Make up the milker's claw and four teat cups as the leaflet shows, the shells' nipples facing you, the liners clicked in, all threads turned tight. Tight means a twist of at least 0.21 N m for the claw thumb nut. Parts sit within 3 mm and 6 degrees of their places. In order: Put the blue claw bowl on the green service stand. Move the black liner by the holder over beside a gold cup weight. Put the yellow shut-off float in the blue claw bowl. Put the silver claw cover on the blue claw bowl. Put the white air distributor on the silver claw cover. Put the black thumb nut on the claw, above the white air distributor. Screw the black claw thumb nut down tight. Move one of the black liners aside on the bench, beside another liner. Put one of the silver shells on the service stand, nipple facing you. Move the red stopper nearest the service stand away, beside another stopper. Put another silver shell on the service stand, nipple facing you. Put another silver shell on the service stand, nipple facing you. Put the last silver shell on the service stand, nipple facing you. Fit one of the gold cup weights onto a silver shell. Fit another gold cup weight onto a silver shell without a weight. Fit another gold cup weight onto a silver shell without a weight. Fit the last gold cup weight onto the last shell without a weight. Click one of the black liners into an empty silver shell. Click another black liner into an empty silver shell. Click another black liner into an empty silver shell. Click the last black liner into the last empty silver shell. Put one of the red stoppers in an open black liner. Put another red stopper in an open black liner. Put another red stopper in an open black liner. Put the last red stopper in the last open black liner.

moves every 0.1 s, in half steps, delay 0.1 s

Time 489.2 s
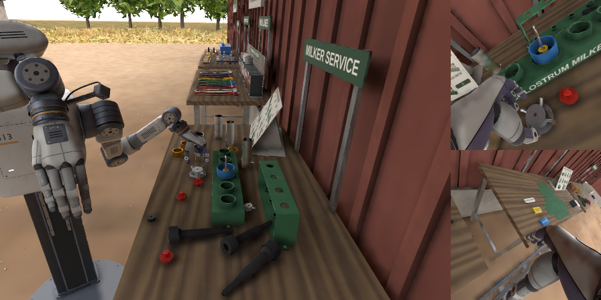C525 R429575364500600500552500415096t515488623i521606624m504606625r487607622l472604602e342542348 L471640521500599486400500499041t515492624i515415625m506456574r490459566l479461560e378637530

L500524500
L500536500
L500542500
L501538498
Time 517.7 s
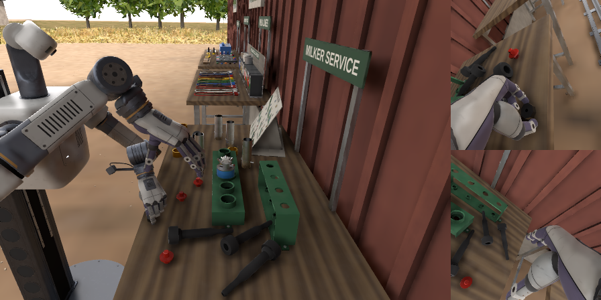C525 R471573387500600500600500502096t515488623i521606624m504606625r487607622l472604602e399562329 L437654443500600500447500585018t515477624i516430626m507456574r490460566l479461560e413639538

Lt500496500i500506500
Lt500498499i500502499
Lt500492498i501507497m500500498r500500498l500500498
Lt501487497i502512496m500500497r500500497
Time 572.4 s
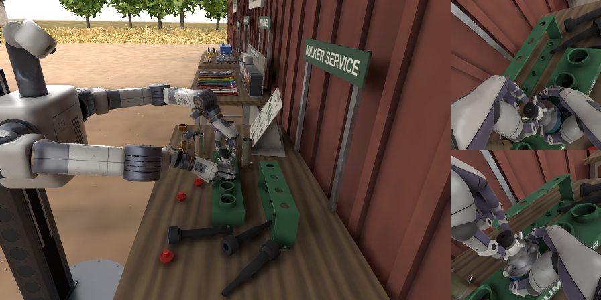C525 R501637495567547558565500424077t515501624i524593626m507593625r490543556l478542551e446585413 L502619497500600500412500548024t515480624i515426626m506457574r490459566l479461560e426580570

Rt500501500r500499503l501499505
Rr500500502l500500503
Rl500500502
Rr500500502l500500502
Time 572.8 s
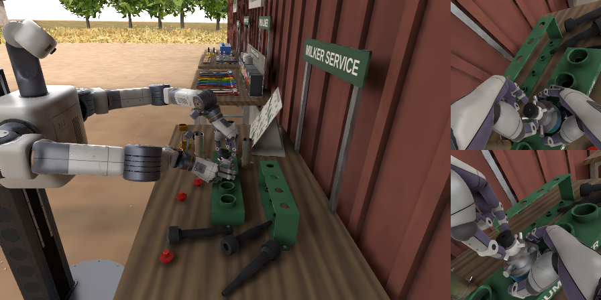C525 R501637495567547558566500424083t515497624i524596626m507595625r490541562l478540557e446585413 L502619497500600500412500548024t515480624i515426626m506457574r490459566l479461560e426580570

Rr500500502
Rr500500502
R498498499r500500502 L500496500
R493492492m499500500l501499501 L500484500
R482482483 L499464502
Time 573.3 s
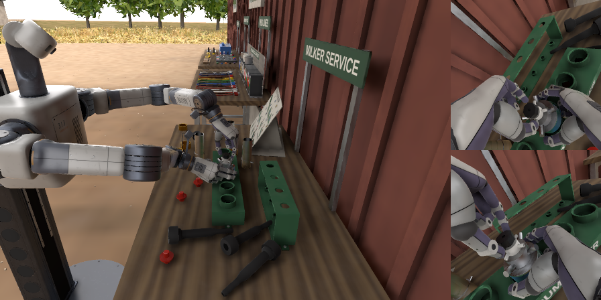C525 R501636495567547558566500425082t515498624i524596626m507595625r490541565l478540559e446585413 L502618497500600500412500548024t515480624i515426626m506457574r490459566l479461560e426580570

R466468469r500499501 L495438506500498500500
R453456458t500509500i499493500m500492500 L482422520500492500500
R447448449t500513500i499489500m500488500 L461420546500484500500
R454450439495500506500t499512500i500489500m500488500 L444430569500476500500e451462552
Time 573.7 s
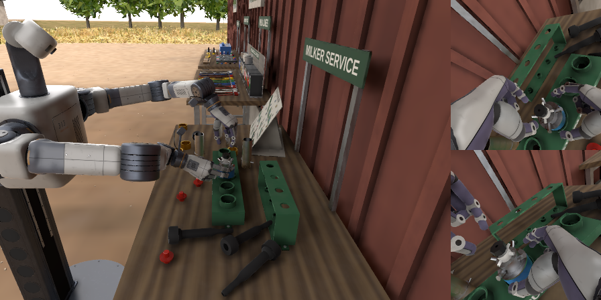C525 R493629488567547558566500424074t516502624i524592626m506591626r490540566l479539560e447580406 L500606499500600500411500545024t515480624i515426626m506457574r490459566l479461560e425575571

R485468423483500518500t499512500i500490500m500488500 L437436579500474500500
R517484406473500529500t500510500i500489500m500495500 L436438581499472502500
R537494398470500537500t500503500i500495500m500495500 L436438581499472502500
R542498396466500539500t500502500i500495500m500496500 L436438581501472503500
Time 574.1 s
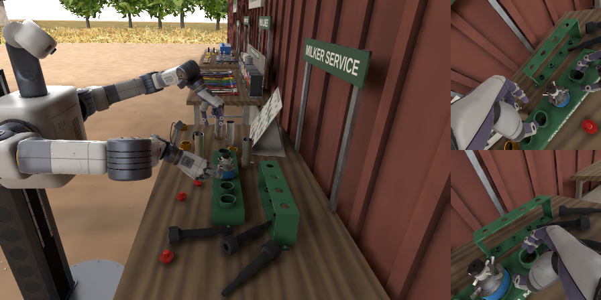C525 R492624472559563551566499425047t515516624i524578626m506579626r490540566l479539560e446571392 L487592515501600500404501528024t515480624i515426626m506457574r490459566l479461560e414569582

R541498398466500539500i500498500m500498500 L434438580501474503500
R540498400467502538500t501509499i500494499m500496499r500501499l500500499 L438440577499474502500
R543500399467502538500t500501500i500498500m500498500r500501500l501500500 L442444572500476500500
R545502398467500538500t500501500i500501500m500499500l501500500 L451450563502478501500
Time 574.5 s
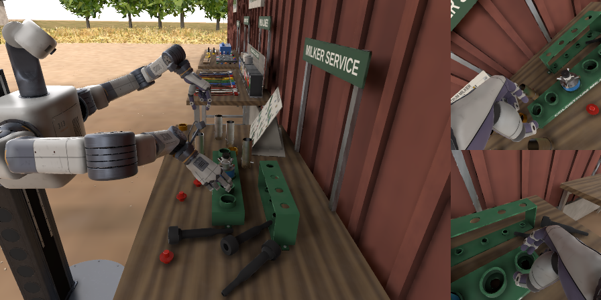C525 R499625450539586533565500424038t515520624i524573625m506575625r490540566l479539559e442562379 L474580531500600499400501509024t515480624i515426626m506457574r490459566l479461560e401566590

R542508400467500538500r500500501 L465464546501484503500
R541514402464500539500 L479480526499490502500
R543524403464500539500 L492492512
R540534410468500536500 L497498505
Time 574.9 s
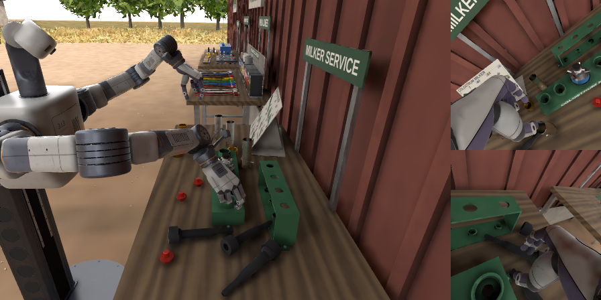C525 R507627429514598511565499424040t515519624i524575626m506574625r490540566l479539560e440559375 L467573539500600499400500499024t515480624i515426626m506457574r490459566l479461560e394565594

R532546427473500529500
R522550448479500521500
R511544472
R505532489496500505500
